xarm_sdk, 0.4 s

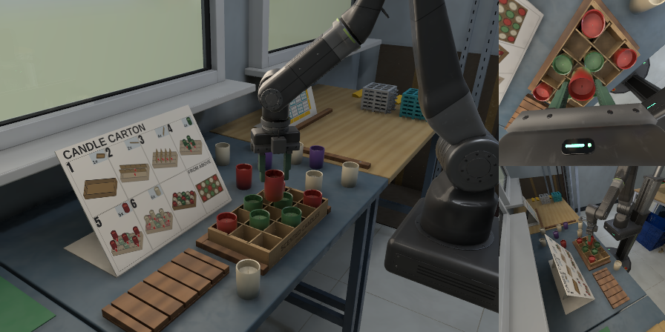R 468 123 149, 0 -1 -100, -70 -71 1, 49. Base. Camera -53 966 625, 53 -74 -41, -81 -58 1
arm.set_servo_cartesian([467.7, 123.3, 148.6, 179.7, -0.4, -44.4])
arm.set_gripper_position(379)
base.move(0.0, 0.0, 0.0)

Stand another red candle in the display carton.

arm.set_servo_cartesian([462.4, 137.5, 148.8, 179.9, -0.1, -44.3])
arm.set_gripper_position(311)
base.move(0.0, -0.1, 0.0)
